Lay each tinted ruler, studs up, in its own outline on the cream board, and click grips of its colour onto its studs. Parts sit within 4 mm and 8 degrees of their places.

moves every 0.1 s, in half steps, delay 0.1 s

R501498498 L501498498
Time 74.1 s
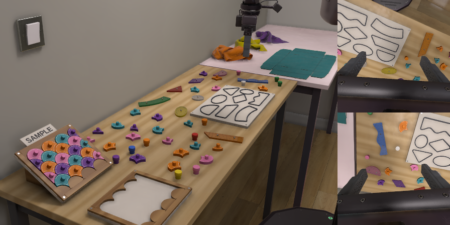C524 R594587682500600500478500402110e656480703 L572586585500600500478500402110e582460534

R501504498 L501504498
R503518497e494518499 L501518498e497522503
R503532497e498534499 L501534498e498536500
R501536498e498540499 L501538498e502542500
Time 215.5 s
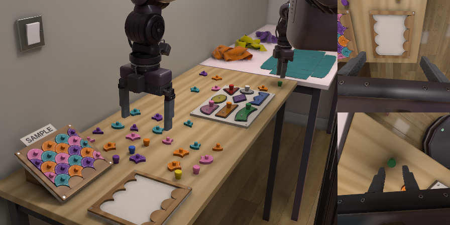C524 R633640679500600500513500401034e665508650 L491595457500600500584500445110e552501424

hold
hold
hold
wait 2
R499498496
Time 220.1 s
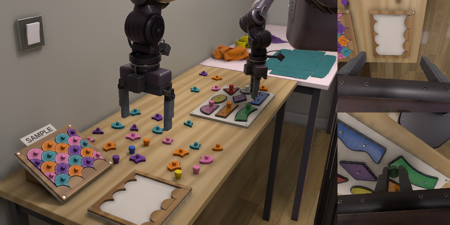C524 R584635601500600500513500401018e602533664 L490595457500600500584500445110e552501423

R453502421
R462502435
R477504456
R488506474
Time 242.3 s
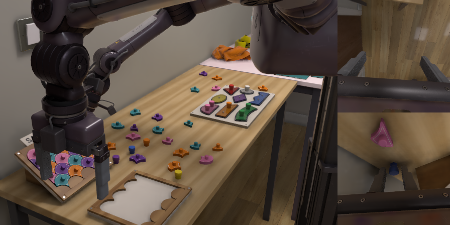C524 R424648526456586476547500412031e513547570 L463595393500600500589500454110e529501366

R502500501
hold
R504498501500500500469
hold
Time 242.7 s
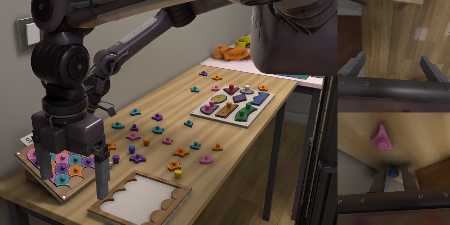C524 R424648525456586475548499412031e514548570 L463595393500600500589500454110e529501366

hold
hold
hold
hold
hold
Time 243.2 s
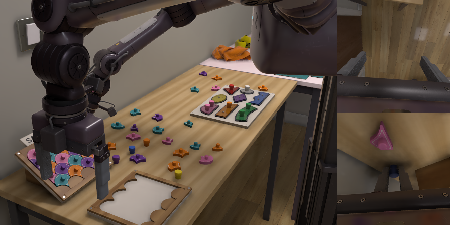C524 R424648526456586475548499412018e513548570 L463595393500600500589500454110e529501366

R502498501
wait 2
R502480501
R507460504
R524444517
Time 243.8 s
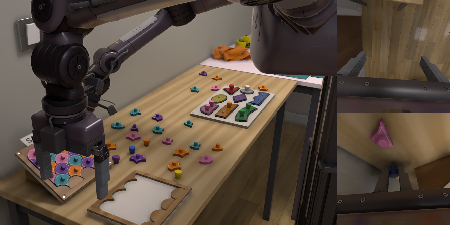C524 R424644526456586475548500412018e514545572 L463595393500600500589500454110e529501366

R548440528
R573454540500500500500e540466577
R590478551e553474578
R597492555e562482574
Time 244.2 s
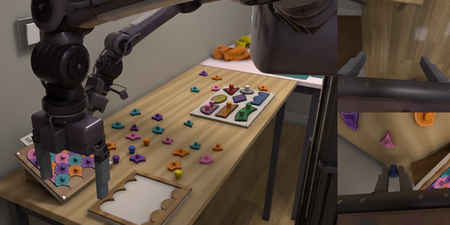C524 R438635534455586476548500412018e524538590 L463595393500600500589500454110e529501366

R597500555e567484567
R597500553
R597500553
R597500553
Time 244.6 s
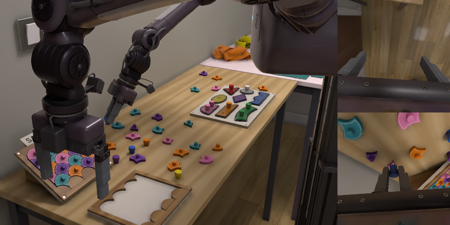C524 R462635547456586476548500412018e541534605 L463595393500600500589500454110e529501366

R597502555
R595500554
R595500554
R597500553
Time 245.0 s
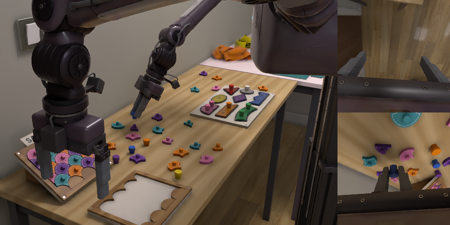C524 R481635558456586476548500412018e561531613 L463595393500600500589500454110e528501366

R597500553
R595500554
R595500554
R595500554
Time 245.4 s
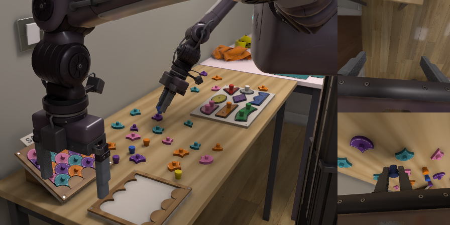C524 R502635570456586476548500412018e582524615 L463595393500600500589500454110e528501366

R596500552
R596500552e579466486
R595500554e577468480
R594500552
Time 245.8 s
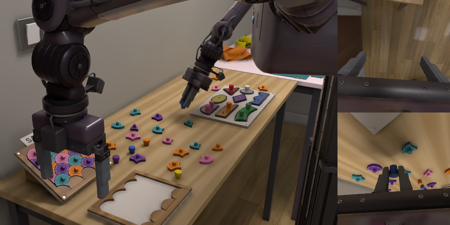C524 R523635582455586476548500412018e600516612 L463595393500600500589500454110e528501366

R597502553
R597500553
R595500554
R596500552
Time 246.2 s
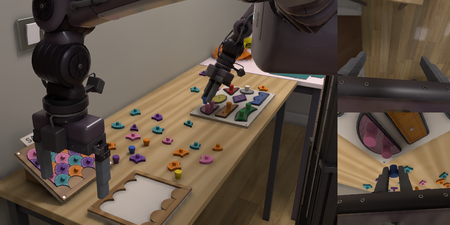C524 R547635596456586476548500412018e611508607 L463595393500600500589500454110e528501367

R597500553e530476479
R595500554e528482479
R595500554
R596500552
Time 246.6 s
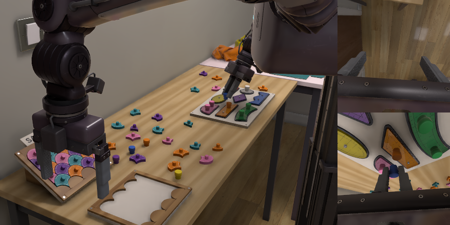C524 R565635606456586476548500412018e616503602 L463595393500600500589500454110e528501367

R594500552
R595500554
R592500552
R580502543
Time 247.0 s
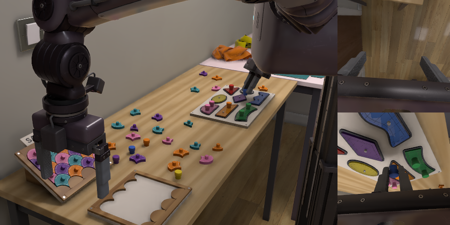C524 R586635618455586475548500412018e618503601 L463595393500600500589500454110e528501367

R565504534
R545506524
R528506514
R514504505
